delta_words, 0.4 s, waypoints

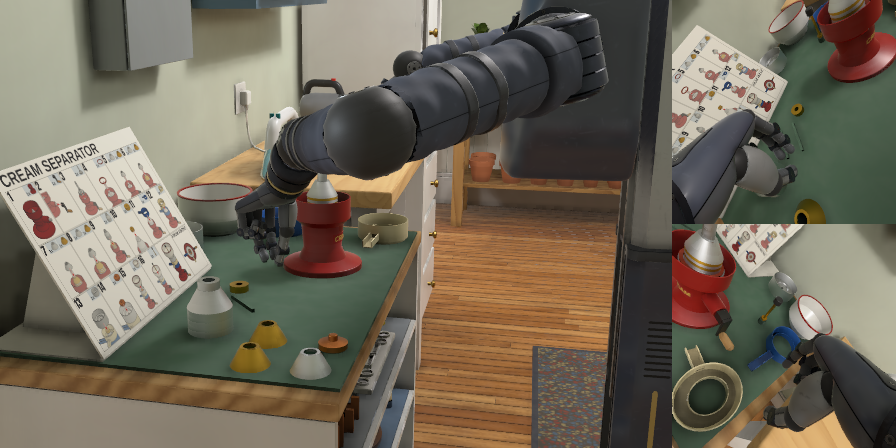R 58 358 1751, 0 100 1, -98 0 -22, 37, tips 15 11 125, 15 83 126, 7 43 74, -10 40 66, -21 39 60. L -97 399 1235, -1 100 2, 59 3 -81, 14, tips 15 -33 124, 24 -62 126, 6 -61 125, -10 -40 66, -21 -39 59. Base. Camera 517, 0 27 96, 100 0 0

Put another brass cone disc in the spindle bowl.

R right 0 close 1t500500500i500500500m500500499r500500500l500500500 L left 16 down 44 near 62 ccw 2 tipleft 1 open 1t500501500i500501499m500500500r500500500l500500500 B500500500
